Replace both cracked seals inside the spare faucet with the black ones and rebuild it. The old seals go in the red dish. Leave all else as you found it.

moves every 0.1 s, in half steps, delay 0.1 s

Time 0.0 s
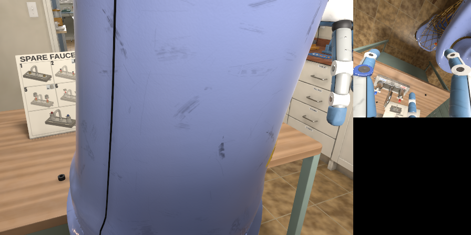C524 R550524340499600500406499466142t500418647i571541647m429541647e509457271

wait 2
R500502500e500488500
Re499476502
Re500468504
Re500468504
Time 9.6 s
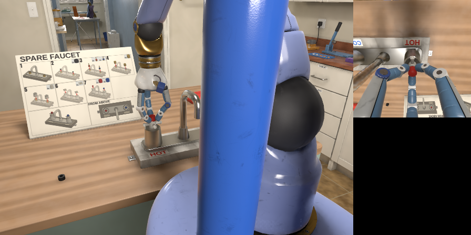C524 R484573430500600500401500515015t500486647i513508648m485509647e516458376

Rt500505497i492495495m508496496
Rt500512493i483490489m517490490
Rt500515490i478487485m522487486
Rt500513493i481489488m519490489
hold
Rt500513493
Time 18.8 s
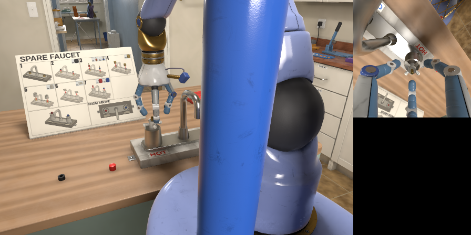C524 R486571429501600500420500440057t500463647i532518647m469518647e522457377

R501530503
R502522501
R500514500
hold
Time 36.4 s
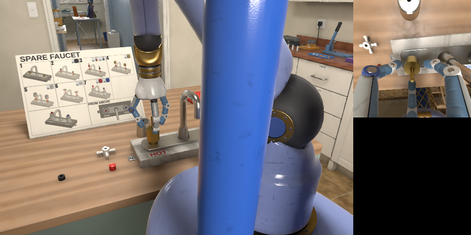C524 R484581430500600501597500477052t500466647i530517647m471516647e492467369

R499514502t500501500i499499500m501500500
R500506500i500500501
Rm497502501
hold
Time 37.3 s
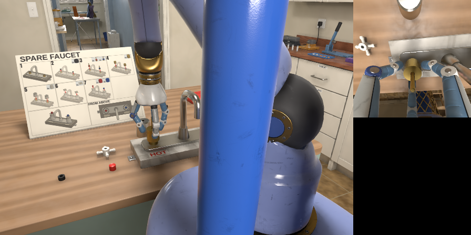C524 R483584430500600500597500477040t500472647i524514647m475514647e492467370

Rt500505500i495497500m505498500
Rt500505500i499500500m505497500
Rt500502499i496498498m504498498
Rt500507497i489494495m510494495
Rt500511495i483490492m515491492
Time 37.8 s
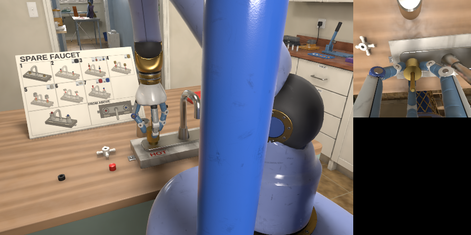C524 R484584430500600500597500477033t500476646i522513647m478512646e492467370

Rt500509496i487492494m512493494
Rm512494495
Ri488493495
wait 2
R500498500498454499500
R500498500498408499500
R500500500500388500500i487492494m513494494
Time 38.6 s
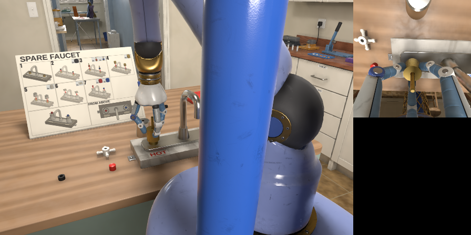C524 R484584430500600499600500510033t500476646i521513647m479512646e494467371

R500498500500388500500t500510496i486491493m515493493
R500498500500390500500t500512495i485490492m517492492
R499500502500390500500i484490492
R499498502500388500500
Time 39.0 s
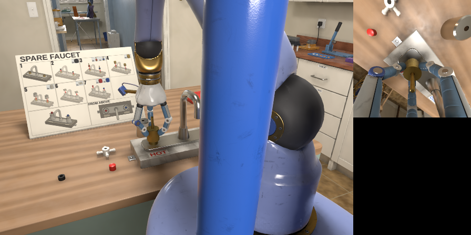C524 R484584430500600500560500580032t500476646i521512646m479512646e501464375

R499498502500388500500
R499498502500388500500
R499498502500390500500
R499500502500390500500
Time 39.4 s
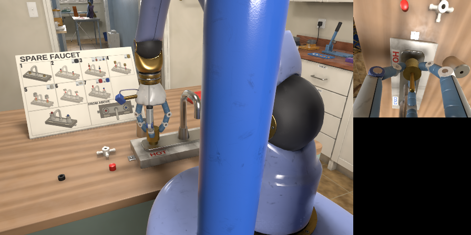C524 R484584430500600500482500598032t500476646i521512646m478512646e507463378

R499500502500388500500
R499498502500388500500
R499500502500390500500
R499500502501390498500
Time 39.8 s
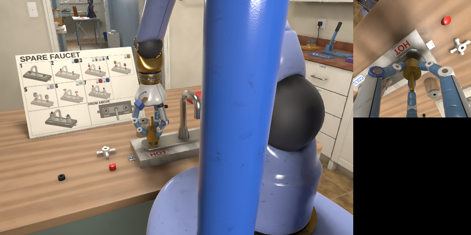C524 R484584430500600500416500554032t500476646i521511646m479511646e513463382

R499500502501388498500e518500512
R499500502500388500500
R500500500500390500500
R500500500500390500500
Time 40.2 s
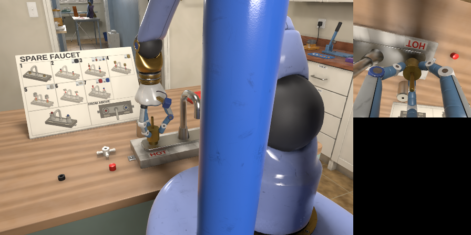C524 R484584430500600500403500474032t500476646i522511646m479512646e518463385

R500500500500396500500
R499500502500434500500
R499500502500476500500
hold
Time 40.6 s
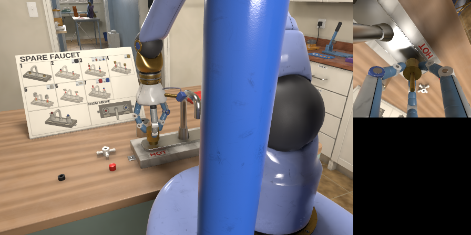C524 R484584430500600500428500431032t500476646i522512646m480512646e521463387

hold
R500500500500506500500t500510497i487494495m512493495
R500500500500510500500t500503499i495498499m504498499
R500500500500510500500t500499500i500501500m499500500
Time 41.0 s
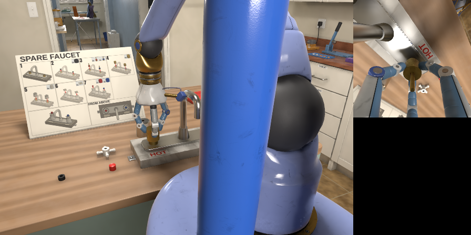C524 R484584430500600500426500433033t500476646i522511646m480513646e521463387

R500500500500516500500t500499500i501501500m499500500
R500500500500552500500t500498500i501501500m498500500
R498500499500590500500t500498500i502501500m498501500
R498500499500608500500t500496500i503502500m497502500
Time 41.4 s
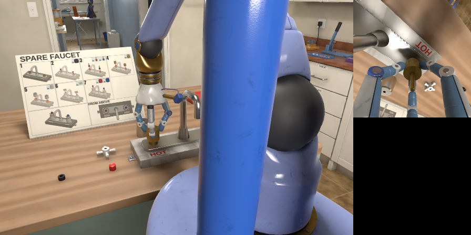C524 R484584430500600500406500465037t500473646i524513647m477513647e518463386

R500500500500610500500
R500500500502610501500i501501500
R500498500502610501500i500501500m498500500
R500498500499610502500
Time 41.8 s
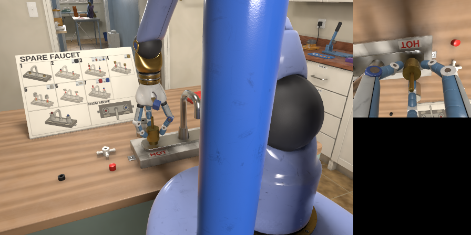C524 R483584430501600501410500544043t500470646i526514647m475515647e513463382

R500500500499610502500t500499500m499500500
R500500500500612500500
R501500498500610500500
R501500498499610502500
